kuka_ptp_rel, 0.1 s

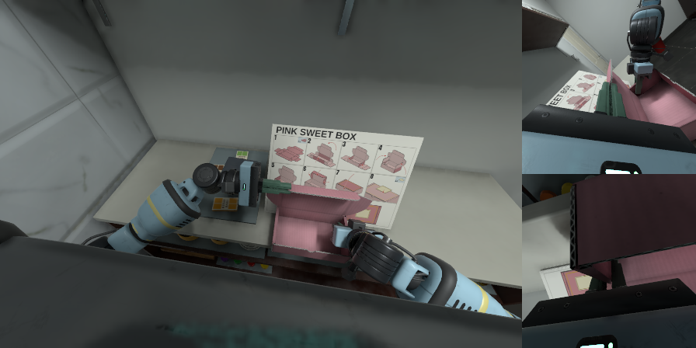R joints 34 47 -58 129 4 -79 68, 412 -206 871, 67 -1 -74, 1 100 0, 9. L joints 39 28 -40 104 115 -48 51, 412 -10 1036, 0 -100 0, -50 0 -86, 2. Torso joints 496. Base. Head 9 49. Camera 119 12 1418, 65 10 -75, 15 -99 0

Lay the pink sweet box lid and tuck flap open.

R: GRIP(6.6)
L: PTP_REL {A1 0.22, A2 0.29, A3 -0.30, A4 0.26, A5 -0.16, A6 0.23, A7 1.55}
L: GRIP(0.0)
